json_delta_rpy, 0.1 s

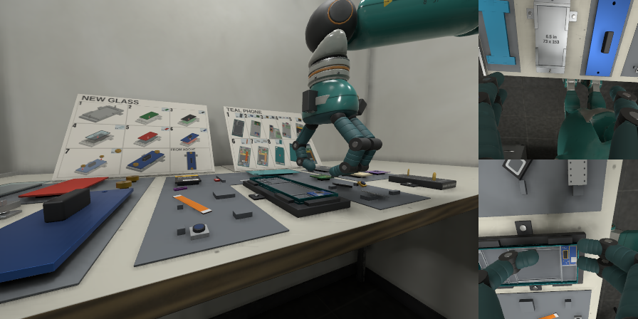R 377 -267 44, -1 0 -100, -100 0 1, 42, tips 0 -31 130, 12 29 131, -12 29 131. L 367 217 214, 0 0 -100, 0 -100 0, 126, tips 0 75 145, 12 -74 147, -12 -74 147. Base. Camera 178 -33 90, 93 -36 -8, -36 -93 0

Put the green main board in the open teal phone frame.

{"right": {"position": {"x": 15.9, "y": -16.7, "z": 0.6}, "grip": 0.36}}
